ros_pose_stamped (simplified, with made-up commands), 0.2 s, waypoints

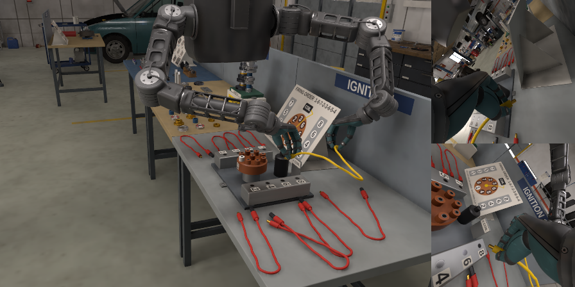R 460 59 984, 21 37 -91, -55 81 20, 9, tips 15 31 125, 21 55 126, 4 55 126, -13 50 123. L 414 285 967, 2 -24 -97, 86 50 -10, 10, tips 15 -35 125, 20 -59 127, 4 -60 125, -13 -53 122. Base. Camera 1448 -568 1500, -87 31 -39, 33 94 2
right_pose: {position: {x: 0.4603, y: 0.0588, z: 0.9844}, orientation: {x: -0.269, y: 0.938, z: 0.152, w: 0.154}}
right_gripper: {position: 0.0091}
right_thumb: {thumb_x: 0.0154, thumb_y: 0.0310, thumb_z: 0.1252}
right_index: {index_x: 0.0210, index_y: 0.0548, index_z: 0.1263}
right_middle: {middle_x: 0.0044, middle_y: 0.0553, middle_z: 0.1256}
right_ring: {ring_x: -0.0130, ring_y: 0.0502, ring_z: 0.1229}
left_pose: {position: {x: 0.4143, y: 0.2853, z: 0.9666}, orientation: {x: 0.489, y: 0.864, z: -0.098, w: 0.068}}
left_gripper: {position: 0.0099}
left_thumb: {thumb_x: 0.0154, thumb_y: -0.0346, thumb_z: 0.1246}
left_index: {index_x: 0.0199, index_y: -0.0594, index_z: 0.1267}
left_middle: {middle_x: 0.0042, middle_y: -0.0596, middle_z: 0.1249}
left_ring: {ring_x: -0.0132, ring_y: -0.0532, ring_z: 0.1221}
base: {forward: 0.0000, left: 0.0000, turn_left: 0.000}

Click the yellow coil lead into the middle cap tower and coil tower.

right_pose: {position: {x: 0.4356, y: 0.0541, z: 0.9918}, orientation: {x: -0.272, y: 0.916, z: 0.194, w: 0.223}}
right_gripper: {position: 0.0000}
right_thumb: {thumb_x: 0.0172, thumb_y: 0.0578, thumb_z: 0.1149}
right_index: {index_x: 0.0197, index_y: 0.0382, index_z: 0.1195}
right_middle: {middle_x: 0.0049, middle_y: 0.0470, middle_z: 0.1218}
right_ring: {ring_x: -0.0123, ring_y: 0.0470, ring_z: 0.1216}
left_pose: {position: {x: 0.4000, y: 0.2701, z: 0.9822}, orientation: {x: 0.537, y: 0.825, z: -0.150, w: 0.095}}
left_gripper: {position: 0.0000}
left_thumb: {thumb_x: 0.0173, thumb_y: -0.0589, thumb_z: 0.1147}
left_index: {index_x: 0.0196, index_y: -0.0411, index_z: 0.1197}
left_middle: {middle_x: 0.0039, middle_y: -0.0540, middle_z: 0.1230}
left_ring: {ring_x: -0.0127, ring_y: -0.0523, ring_z: 0.1220}
